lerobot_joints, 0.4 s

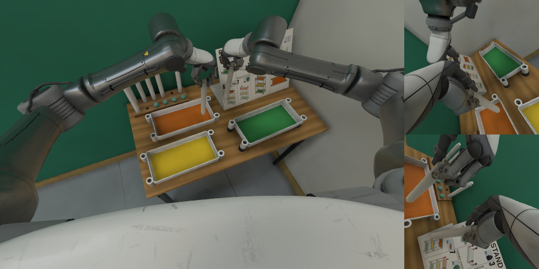R joints 49 54 -56 114 41 -59 14, 679 -185 273, 28 -21 -94, 63 78 2, 14, tips 16 36 134, 26 66 135, 6 67 135, -11 47 60. L joints 57 29 -54 109 59 -71 10, 592 -60 281, 2 1 -100, -34 94 1, 14, tips 16 -36 134, 26 -65 135, 7 -67 134, -11 -46 60. Torso joints 692. Base. Head -6 61. Camera 121 -7 752, 47 -5 -88, -10 -100 0
{"right_j1.pos": 48.9, "right_j2.pos": 54.2, "right_j3.pos": -56.4, "right_j4.pos": 114.3, "right_j5.pos": 41.0, "right_j6.pos": -59.3, "right_j7.pos": 14.1, "right_grip.pos": 14, "right_thumb_x.pos": 16.2, "right_thumb_y.pos": 36.2, "right_thumb_z.pos": 134.1, "right_index_x.pos": 25.6, "right_index_y.pos": 66.4, "right_index_z.pos": 135.4, "right_middle_x.pos": 5.7, "right_middle_y.pos": 66.6, "right_middle_z.pos": 134.9, "right_ring_x.pos": -11.0, "right_ring_y.pos": 46.9, "right_ring_z.pos": 60.5, "left_j1.pos": 56.6, "left_j2.pos": 28.6, "left_j3.pos": -54.3, "left_j4.pos": 109.1, "left_j5.pos": 58.7, "left_j6.pos": -70.7, "left_j7.pos": 9.9, "left_grip.pos": 13, "left_thumb_x.pos": 16.2, "left_thumb_y.pos": -35.9, "left_thumb_z.pos": 133.7, "left_index_x.pos": 25.6, "left_index_y.pos": -64.7, "left_index_z.pos": 134.6, "left_middle_x.pos": 6.6, "left_middle_y.pos": -67.0, "left_middle_z.pos": 134.4, "left_ring_x.pos": -10.9, "left_ring_y.pos": -46.3, "left_ring_z.pos": 60.2, "t1.pos": 691.7, "forward.pos": 0.0, "left.pos": 0.0, "turn_left.pos": 0.0, "pan.pos": -5.7, "tilt.pos": 61.3}

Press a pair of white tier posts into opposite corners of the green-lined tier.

{"right_j1.pos": 40.8, "right_j2.pos": 63.8, "right_j3.pos": -51.1, "right_j4.pos": 121.8, "right_j5.pos": 35.4, "right_j6.pos": -65.7, "right_j7.pos": 28.5, "right_grip.pos": 0, "right_thumb_x.pos": 16.2, "right_thumb_y.pos": 63.2, "right_thumb_z.pos": 123.2, "right_index_x.pos": 23.1, "right_index_y.pos": 51.7, "right_index_z.pos": 130.2, "right_middle_x.pos": 5.7, "right_middle_y.pos": 53.5, "right_middle_z.pos": 129.1, "right_ring_x.pos": -11.0, "right_ring_y.pos": 47.0, "right_ring_z.pos": 60.5, "left_j1.pos": 63.7, "left_j2.pos": 18.3, "left_j3.pos": -57.4, "left_j4.pos": 101.2, "left_j5.pos": 68.2, "left_j6.pos": -69.5, "left_j7.pos": -3.4, "left_grip.pos": 0, "left_thumb_x.pos": 17.2, "left_thumb_y.pos": -60.9, "left_thumb_z.pos": 124.5, "left_index_x.pos": 23.3, "left_index_y.pos": -52.5, "left_index_z.pos": 129.9, "left_middle_x.pos": 6.2, "left_middle_y.pos": -55.1, "left_middle_z.pos": 128.8, "left_ring_x.pos": -10.9, "left_ring_y.pos": -45.5, "left_ring_z.pos": 60.8, "t1.pos": 691.5, "forward.pos": -0.1, "left.pos": -0.2, "turn_left.pos": 0.0, "pan.pos": -5.7, "tilt.pos": 61.3}
